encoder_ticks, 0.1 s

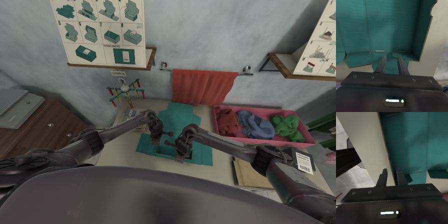R joints 41 22 -84 93 -76 -45 70, 311 -30 111, 0 1 -100, 99 -13 0, 26. L joints 29 27 -57 79 -75 -46 27, 387 127 77, -6 -1 -100, -100 5 6, 31. Torso joints 888. Base. Head 10 55. Camera 125 12 848, 56 10 -82, 17 -99 0
2520,2296,1092,3108,1187,1538,2848,26,2380,2360,1394,2945,1200,1522,2355,31,888,0,0,2048,2161,2674

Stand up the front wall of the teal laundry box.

2525,2228,1042,3020,1253,1545,2749,26,2373,2363,1385,2940,1226,1518,2337,32,888,0,0,2048,2160,2674
